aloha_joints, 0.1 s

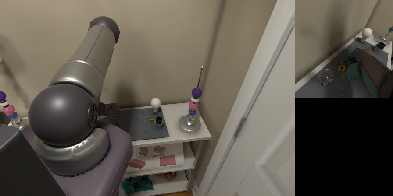R joints -15 84 20 97 45 -57 19, 512 194 54, 30 30 -91, 71 -71 0, 10, tips 15 27 124, 15 61 126, 7 44 71, -10 40 63, -21 39 56. Torso joints 855. Base. Camera -117 -219 765, 74 23 -64, 30 -95 0
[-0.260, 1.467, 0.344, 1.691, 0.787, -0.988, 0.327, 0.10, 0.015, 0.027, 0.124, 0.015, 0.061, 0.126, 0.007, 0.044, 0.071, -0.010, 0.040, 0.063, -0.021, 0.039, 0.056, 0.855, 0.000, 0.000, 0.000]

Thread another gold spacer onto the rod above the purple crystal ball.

[-0.185, 1.295, 0.353, 1.848, 0.845, -0.981, 0.322, 0.00, 0.016, 0.035, 0.123, 0.016, 0.053, 0.124, 0.007, 0.044, 0.069, -0.010, 0.040, 0.061, -0.020, 0.039, 0.054, 0.855, 0.000, 0.000, 0.000]
